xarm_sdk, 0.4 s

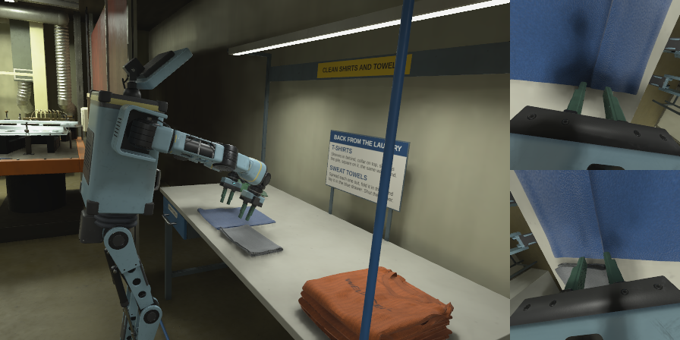R 496 -135 847, -40 1 -92, 92 0 -40, 32. L 516 117 851, -38 -16 -91, -92 0 39, 32. Base. Camera -291 -1533 1404, 50 84 -20, 86 -50 6
right.set_servo_cartesian([496.3, -134.6, 847.0, -156.2, -0.2, 89.7])
right.set_gripper_position(248)
left.set_servo_cartesian([516.4, 117.4, 850.6, 156.8, -8.6, -86.4])
left.set_gripper_position(247)
base.move(0.0, 0.0, 0.0)

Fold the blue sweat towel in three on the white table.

right.set_servo_cartesian([534.3, -137.5, 873.1, -166.9, -0.3, 89.7])
right.set_gripper_position(287)
left.set_servo_cartesian([553.4, 113.3, 876.0, 167.7, -4.7, -89.2])
left.set_gripper_position(286)
